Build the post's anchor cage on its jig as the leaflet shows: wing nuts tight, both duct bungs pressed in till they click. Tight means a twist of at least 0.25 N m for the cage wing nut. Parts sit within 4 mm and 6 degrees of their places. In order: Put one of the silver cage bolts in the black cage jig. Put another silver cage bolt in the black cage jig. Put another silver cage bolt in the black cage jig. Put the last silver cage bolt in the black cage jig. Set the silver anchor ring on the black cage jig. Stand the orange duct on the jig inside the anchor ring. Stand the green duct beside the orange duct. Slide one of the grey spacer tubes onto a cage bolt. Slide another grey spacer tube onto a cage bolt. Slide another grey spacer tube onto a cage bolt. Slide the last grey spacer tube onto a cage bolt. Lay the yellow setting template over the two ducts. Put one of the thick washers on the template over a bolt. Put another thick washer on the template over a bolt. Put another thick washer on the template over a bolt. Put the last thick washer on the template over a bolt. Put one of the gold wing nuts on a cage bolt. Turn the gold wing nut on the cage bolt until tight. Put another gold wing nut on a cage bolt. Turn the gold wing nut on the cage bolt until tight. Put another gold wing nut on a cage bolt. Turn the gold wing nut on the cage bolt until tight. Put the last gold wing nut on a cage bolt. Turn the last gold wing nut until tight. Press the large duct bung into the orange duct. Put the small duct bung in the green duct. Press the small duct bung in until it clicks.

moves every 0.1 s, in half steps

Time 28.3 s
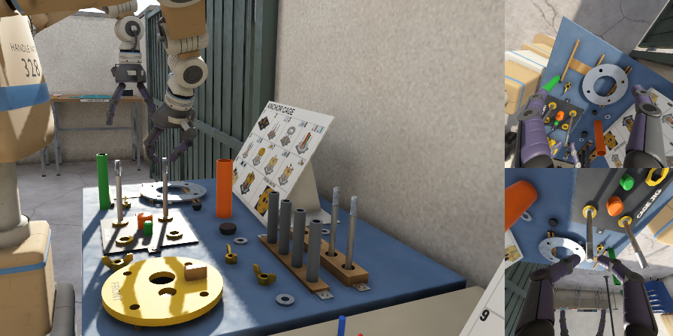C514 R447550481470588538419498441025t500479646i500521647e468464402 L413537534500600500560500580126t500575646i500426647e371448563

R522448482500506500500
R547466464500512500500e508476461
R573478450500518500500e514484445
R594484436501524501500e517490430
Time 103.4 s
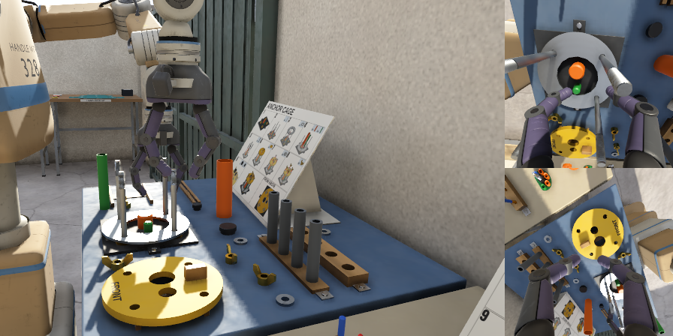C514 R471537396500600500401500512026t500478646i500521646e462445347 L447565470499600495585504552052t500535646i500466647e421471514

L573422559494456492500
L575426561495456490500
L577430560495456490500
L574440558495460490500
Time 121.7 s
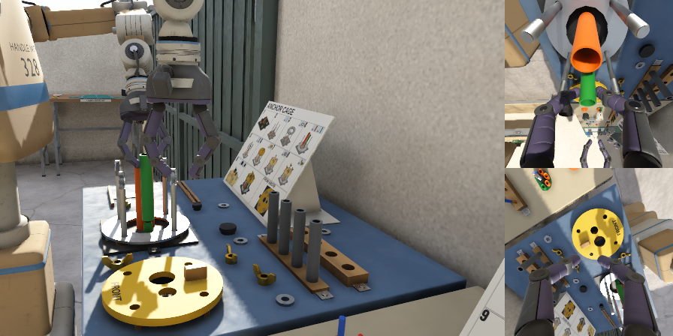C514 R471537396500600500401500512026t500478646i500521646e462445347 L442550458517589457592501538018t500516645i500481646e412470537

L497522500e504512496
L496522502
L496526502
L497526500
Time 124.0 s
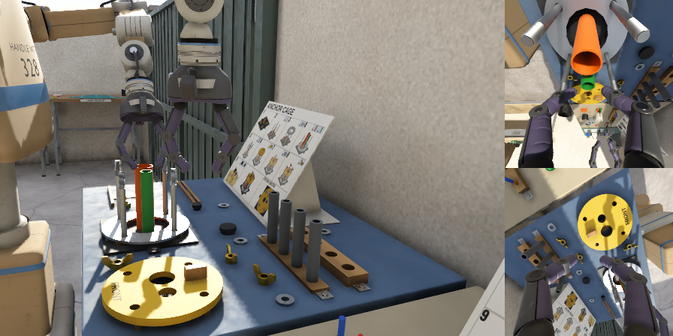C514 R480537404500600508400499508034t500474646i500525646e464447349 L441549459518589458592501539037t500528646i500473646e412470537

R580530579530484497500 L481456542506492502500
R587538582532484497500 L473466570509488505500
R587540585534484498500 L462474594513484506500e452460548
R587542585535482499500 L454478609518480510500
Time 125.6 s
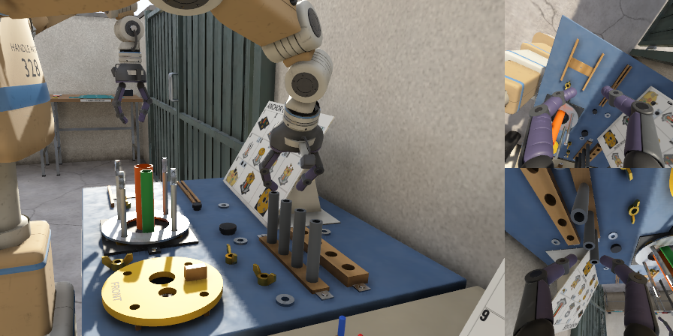C514 R515554438494588546401500487035t500474646i500525646e476472371 L413537534501600499561500580037t500528646i500473646e371451564

L499498501
hold
hold
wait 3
R497498497 L498498496
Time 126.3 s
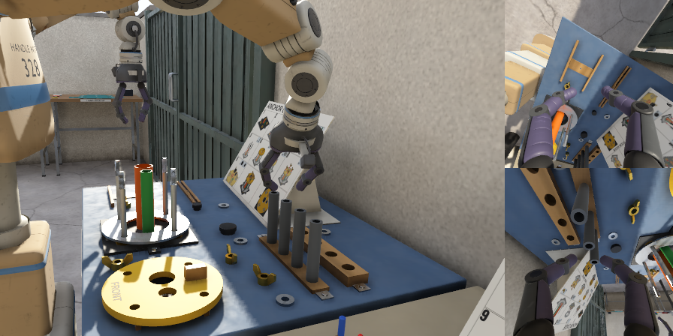C514 R515554438494588546401500487035t500474646i500525646e476472371 L413537534500600500560500580037t500528646i500473646e371451564

hold
hold
hold
R497514497
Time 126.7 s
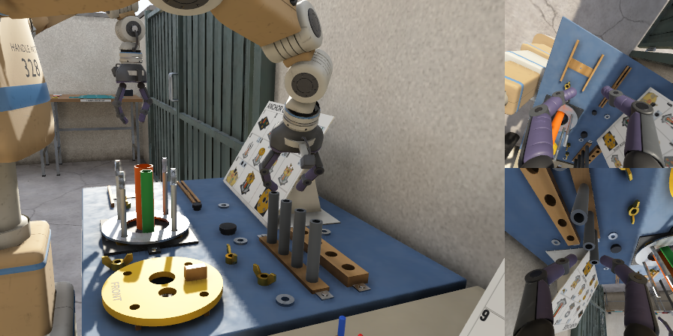C514 R515554438494588546401500487035t500474646i500525646e476472370 L413537534500600500560500580037t500528646i500473646e372451564

R498530496501500501500
R500538497
R499538499
R496530499
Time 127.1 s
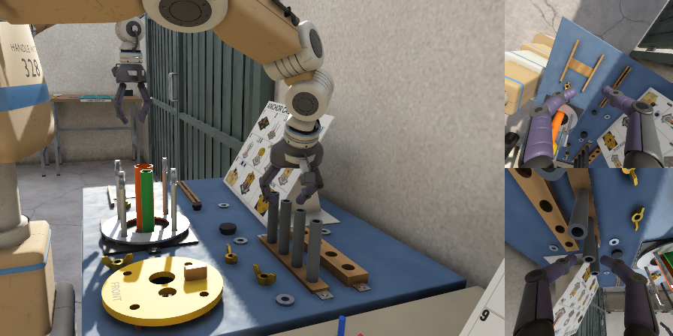C514 R515562438493588547401499487035t500474646i500525646e477477372 L413537534500600500560500580037t500528646i500473646e372451564

R496518499
R497508497 L497496497
R499502499
hold
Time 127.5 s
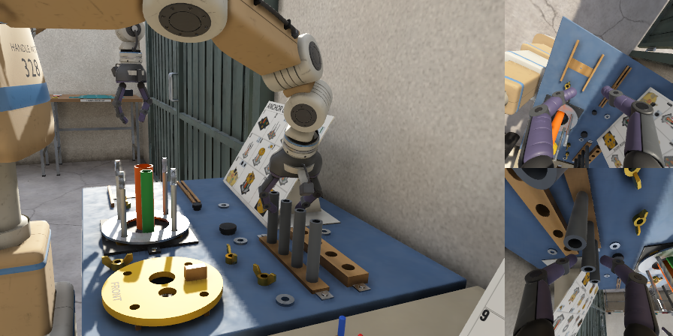C514 R515565438493588547401499487035t500474646i500525646e477479372 L413537534500600500560500580037t500528646i500473646e372451564

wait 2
Rt500504500i500495500
R497498497
Rt500504500
Rt500504500i500495500
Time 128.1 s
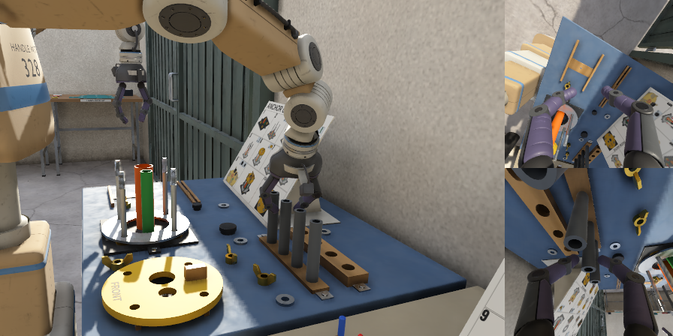C514 R515565438493588547401500487027t500477646i500521646e477479372 L413537534500600500560500580037t500528646i500473646e372450564

Rt500504500i500496500
Rt500504500i500495500
Rt500504500i500495500
Rt500504500i500495500
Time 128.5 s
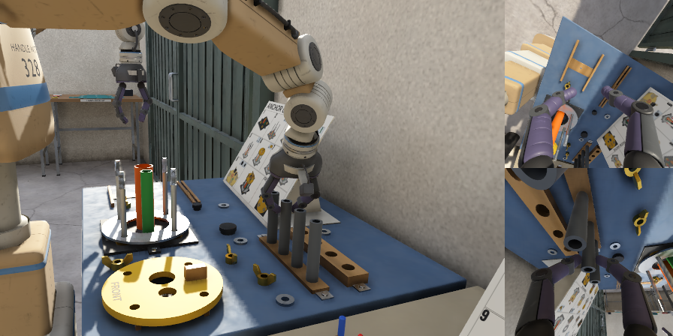C514 R515565438493588547401500487018t500482646i500517647e477479372 L413537534500600500560500580037t500528646i500473646e372450564

Rt500503499i500494498
Rt500511495i500482492
Rt500518491i500472485
Rt500520490i500471484
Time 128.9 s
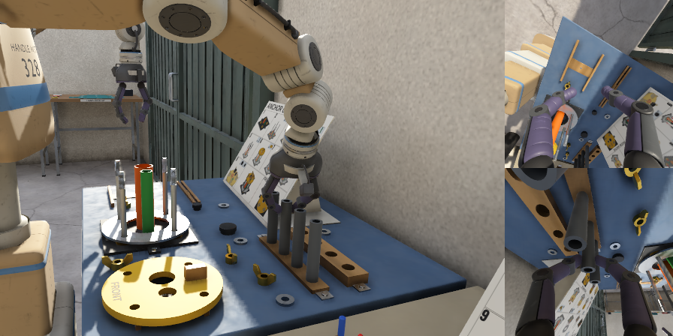C514 R515565438493588547401499487014t500483645i500515646e477479372 L413537534500600500560500580037t500528646i500473646e372451564

R497484500t500520491i500471484
R497462500i500471485
R496444499
R494436498500498500500
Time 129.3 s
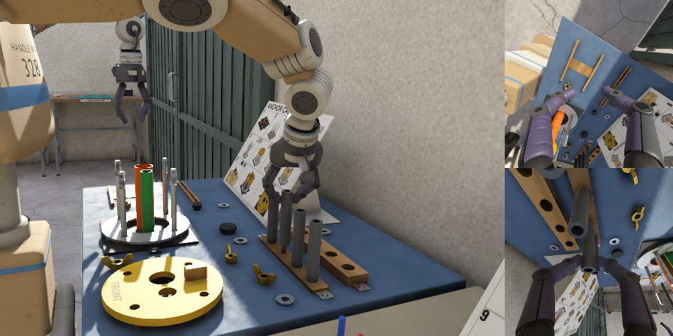C514 R515559438494588547401500487014t500484645i500515646e477475371 L413537534500600500560500580037t500528646i500473646e372450564

R485430502500494500500
R464426511500486500500
R436428521500478500500e489446501
R413428529500472500500
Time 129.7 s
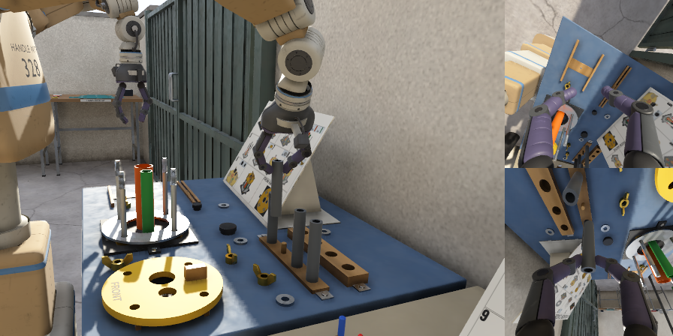C514 R507544440490588546403500478014t500484645i500515646e475465368 L413537534500600500560500580037t500528646i500473646e372451564

R396434536499466501500
R389442538499462501500
R385448540500460500500
R384452541500458500500
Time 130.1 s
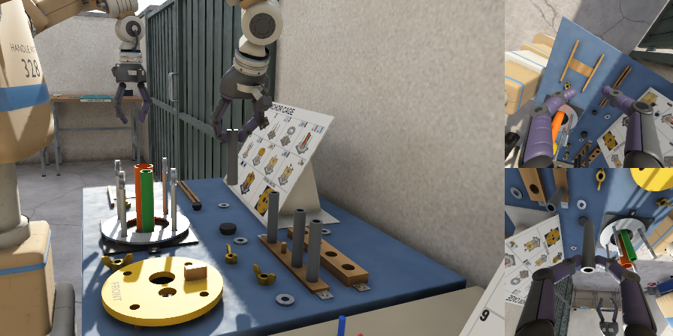C514 R484532448478588542412501453014t500484645i500515646e472455370 L413537534500600500560500580037t500528646i500473646e372451564

R384456541500458503500
R381460541500458503500
R379464543501458501500
R379466543500458500500
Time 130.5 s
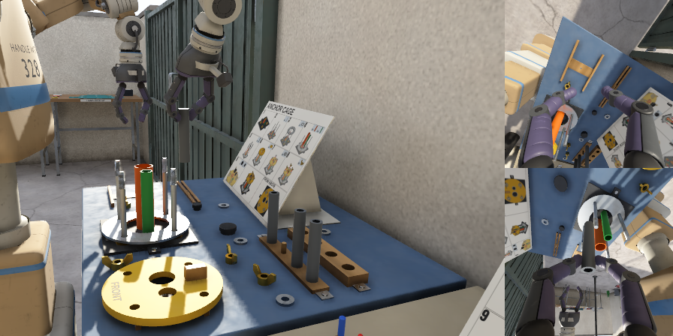C514 R459523457467588533430501428014t500484645i500515646e469449379 L413537534500600500560500580037t500528646i500473646e372451564

R378470542499460501500e477476568
R377478543500462503500e473480572
R386490538501468501500
R403504531501474501500
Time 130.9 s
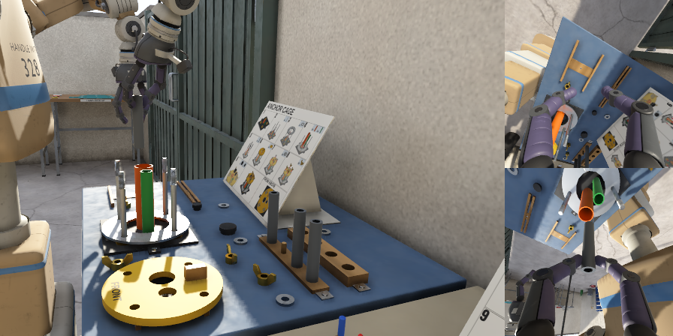C514 R434519466459589522452500412014t500484645i500515646e463444393 L413537534500600500560500580037t500528646i500473646e372450564

R426516523501482501500
R458524511501490501500
R480522504501494501500
R493512499
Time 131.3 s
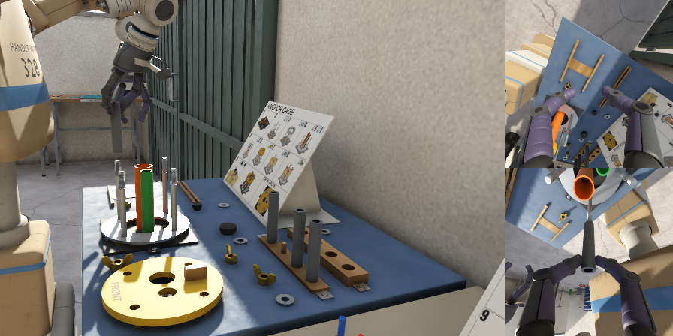C514 R423524470457588518461500408014t500484645i500515646e462447401 L413537534500600500560500580037t500528646i500473646e372450564

R497502497
hold
hold
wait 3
R501498496
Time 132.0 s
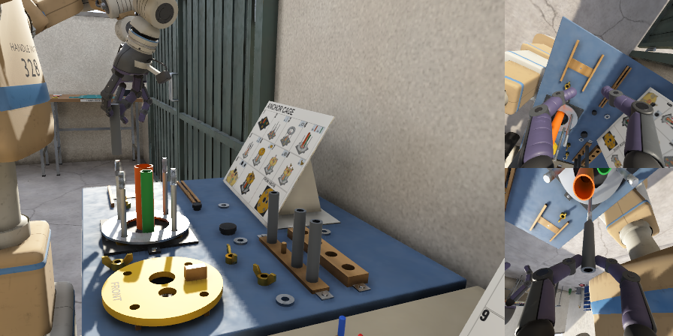C514 R423525470456588518462500408014t500484645i500515646e462447401 L413537534500600500560500580037t500528646i500473646e372450564

hold
hold
hold
R498510496
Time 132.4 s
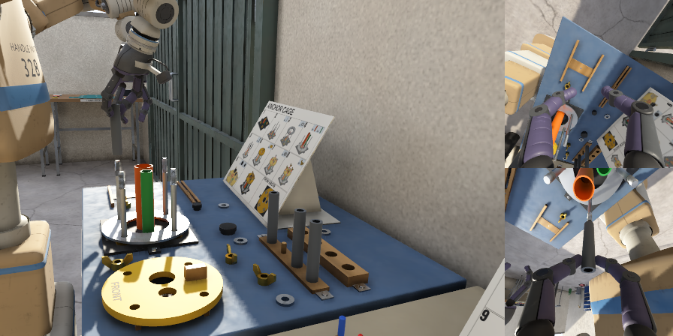C514 R423525470456588518461500408014t500484645i500515646e462447401 L413537534500600500560500580037t500528646i500473646e372450564

R500522494
R500526494499498501500
R498526496
R498536496500500500500
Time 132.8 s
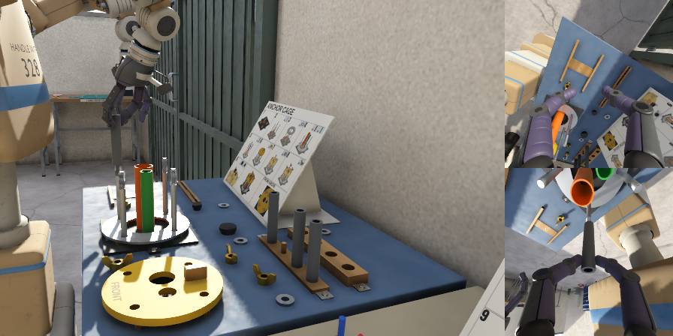C514 R423531470455588517462499407014t500484645i500515646e463451402 L413537534500600500560500580037t500528646i500473646e372450564

R498550496
R500562497
R500568497
R498572496
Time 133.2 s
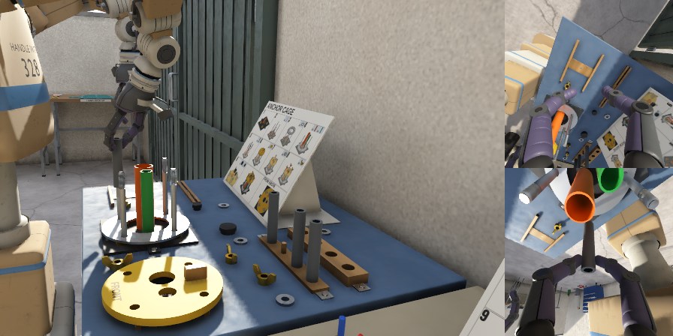C514 R423545470455588517462499407014t500484645i500515646e465459405 L413537534500600500560500580037t500528646i500473646e372450564

R498572496
R498570496
R500562497e500536516
R499546499
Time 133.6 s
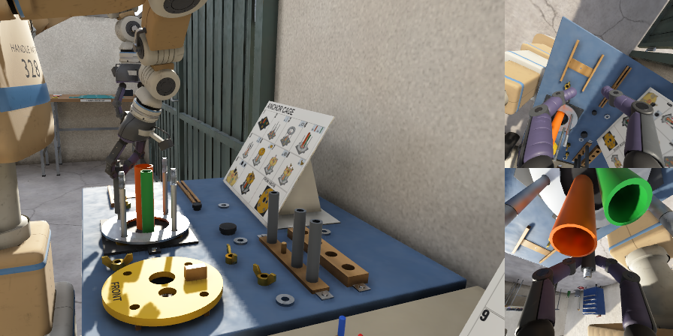C514 R423560470455588517462499407014t500484645i500515646e466468409 L413537534500600500560500580037t500528646i500473646e372451564

R498528496
R498510496
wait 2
Rt500515494i500477490
Rt500505498i500492497
Rt500499500i500501500
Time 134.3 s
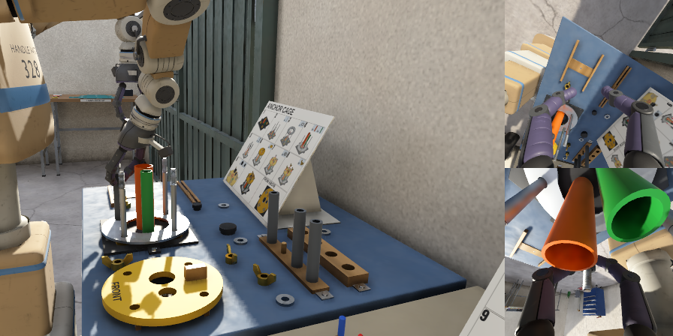C514 R423563470456588517462499407016t500482645i500516646e466471410 L413537534500600500560500580037t500528646i500473646e372451564

Rt500497500i500503500
Rt500495500i500505500
Rt500492500i500509500
hold
Rt500497500
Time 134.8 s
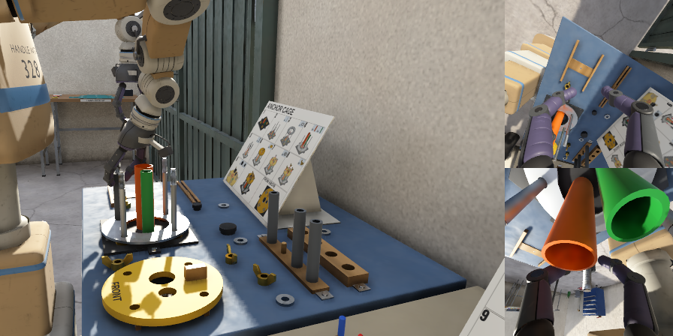C514 R423563470456588517462499407032t500475645i500523646e466471410 L413537534500600500560500580037t500528646i500473646e372451564

Rt500499501
hold
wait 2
R500476497
R500452497
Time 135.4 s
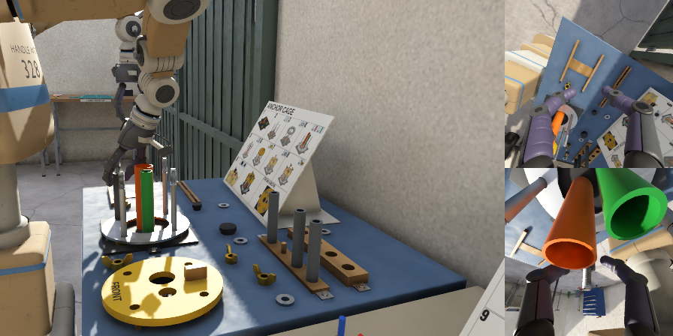C514 R423561470456588518462499408035t500474646i500526646e466470409 L413537534500600500560500580037t500528646i500473646e372451564

R498432496
R500424497500502500500
R510434495500506500500
R525456490500514500500
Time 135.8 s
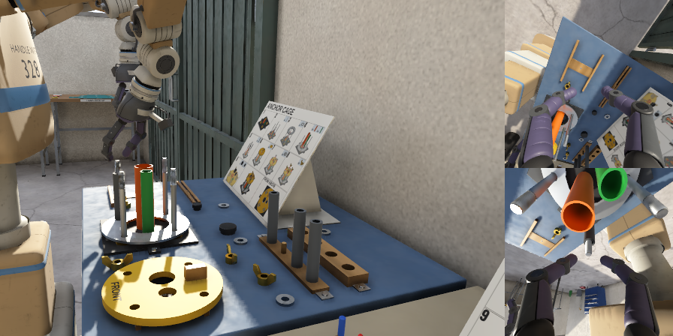C514 R424547469457588519460500408035t500474646i500526646e466461405 L413537534500600500560500580037t500528646i500473646e372451564

R551474484500530500500
R578486478500544500500
R597492471500562500500
R607498469500576500500e526506416
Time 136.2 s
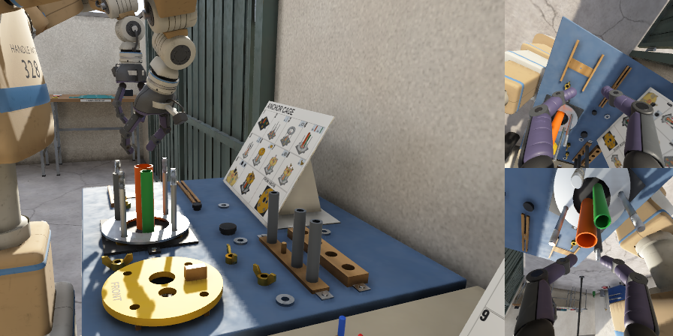C514 R440543466464588531433500425035t500474646i500526646e471460391 L413537534500600500560500580037t500528646i500473646e372451564

R609502471500582500500e519508424
R605504472500584500500e513510437
R603506471500588500500
R602506472499588499500
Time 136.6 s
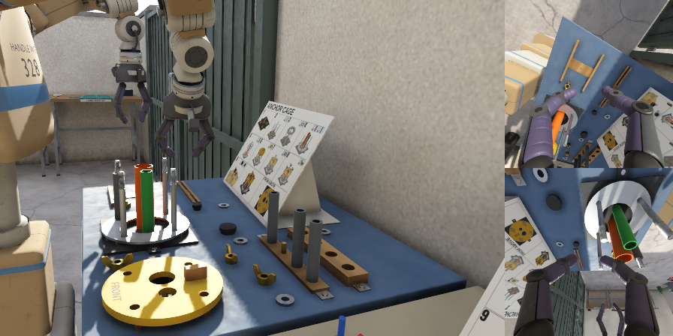C514 R464545461489588546402499479035t500474646i500526646e474462377 L413537534500600500560500580037t500528646i500473646e372451564

R599508475500586497500
R603510477500588497500
R606512476499586499500e501506517
R606516476499580499500e500506530
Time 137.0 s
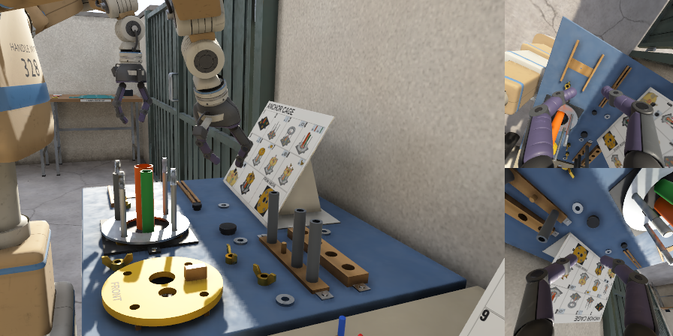C514 R487547456519588543409499542035t500474646i500526646e475464375 L413537534500600500560500580037t500528646i500473646e372450564

R599518478500570497500
R587520480500556497500
R560520486499538499500
R535520491499524499500
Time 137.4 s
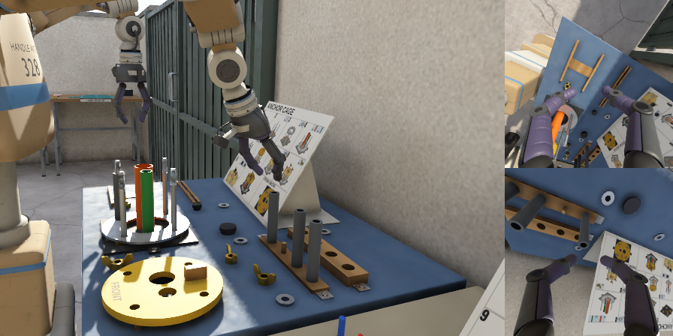C514 R506552452535588531434500575035t500474646i500526646e475467380 L413537534500600500560500580037t500528646i500473646e372450564

R515512495500512500500
R505504497501506499500
hold
hold
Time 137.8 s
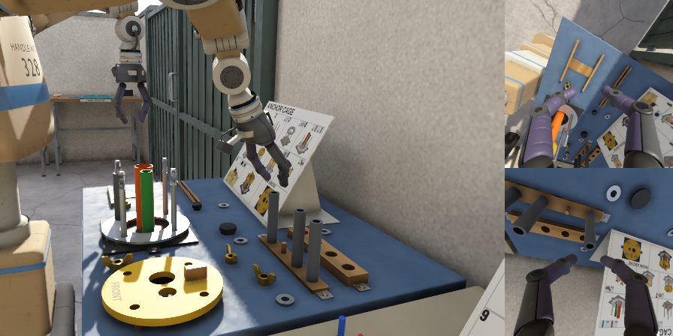C514 R509554451537588529439500579035t500474646i500526646e475469382 L413537534500600500560500580037t500528646i500473646e372450564

hold
hold
hold
R496498499
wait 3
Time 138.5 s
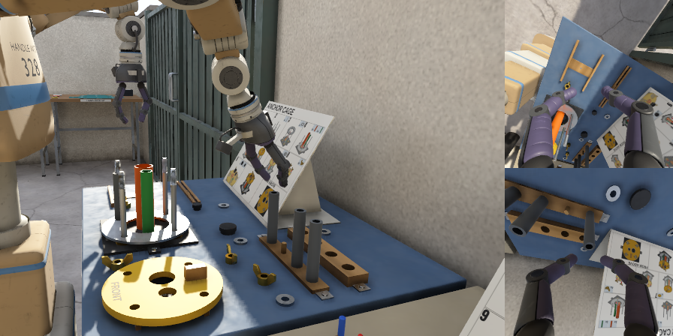C514 R508554451538588529439500579035t500474646i500526646e475469382 L413537534500600500560500580037t500528646i500473646e372450564

R497514497
R496530499
R499538499
R499538499
